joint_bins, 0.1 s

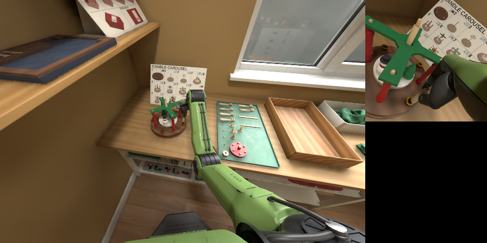R joints 40 -9 83 -86 -9, 661 -63 128, 0 3 -100, 98 22 0, 2, tips 16 34 124, 16 59 126, 7 44 67, -10 41 60. Torso joints 668. Base. Camera 129 -7 642, 68 -6 -73, -9 -100 0

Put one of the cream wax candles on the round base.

128 128 128 128 128 0 128 128 128 128 128 128 128 128 128 128 128 128 128 128 128 128
